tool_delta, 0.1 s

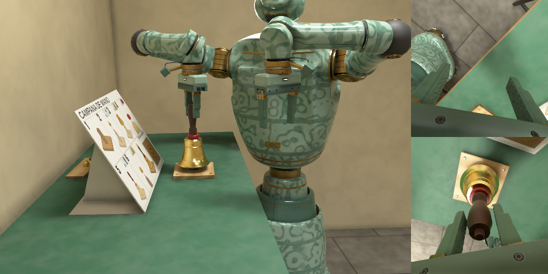R -45 218 1178, -1 100 0, -50 0 87, 38. L 178 200 943, 1 100 1, -86 1 -51, 80. Base. Camera 417, -1 24 97, 100 2 0

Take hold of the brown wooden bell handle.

R500500501500500488500 L500500500500500500500
